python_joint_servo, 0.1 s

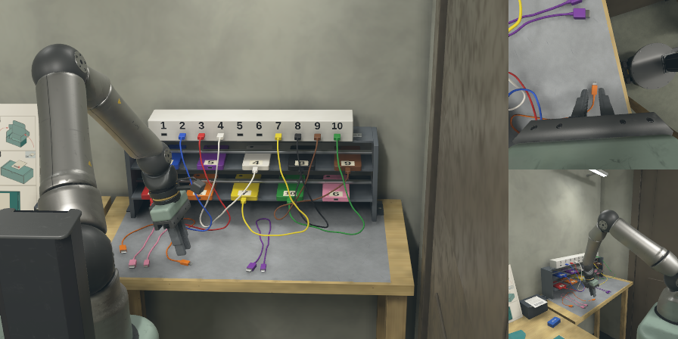R joints -21 48 -31 104 16 35 87, 542 -69 44, -5 -23 -97, -98 19 0, 19. Torso joints 587. Camera -1127 -411 978, 91 9 -40, 9 -100 -3
arm.servo_j([-0.372, 0.843, -0.537, 1.823, 0.279, 0.614, 1.515])
arm.gripper.move(0.019)
torso.move(0.587)

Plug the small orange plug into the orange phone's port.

arm.servo_j([-0.394, 0.871, -0.573, 1.793, 0.315, 0.670, 1.625])
